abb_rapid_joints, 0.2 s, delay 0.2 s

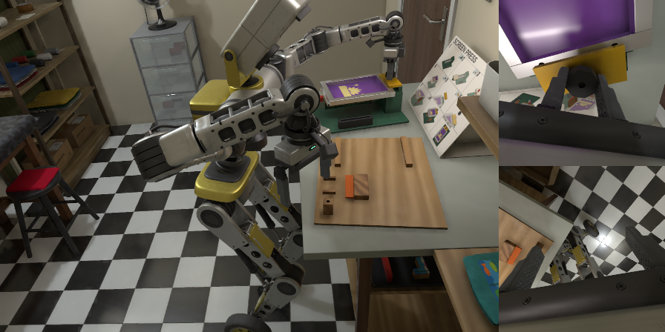R joints 10 115 16 111 124 -104 57, 300 -380 310, 0 1 -100, -51 -86 -1, 110. L joints 85 75 -73 70 -95 101 -11, 426 552 147, 0 0 -100, 10 100 0, 36. Torso joints 350. Base. Camera 466 -1007 836, -34 74 -58, 94 32 -13
T_ROB_R: MoveAbsJ [10.4,115.0,16.4,110.6,124.2,-104.3,56.9], vmax, fine, tool0;
T_ROB_R: g_MoveTo 110.0;
T_ROB_L: MoveAbsJ [85.3,74.9,-72.8,70.1,-95.5,101.4,-11.2], vmax, fine, tool0;
T_ROB_L: g_MoveTo 36.0;
Set_torso [349.5];
Set_base [0.0,0.0,0.0];

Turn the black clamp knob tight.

T_ROB_L: MoveAbsJ [84.6,74.8,-71.9,70.1,-95.8,101.6,-62.8], vmax, fine, tool0;
T_ROB_L: g_MoveTo 0.3;
Set_base [-0.1,0.0,0.0];
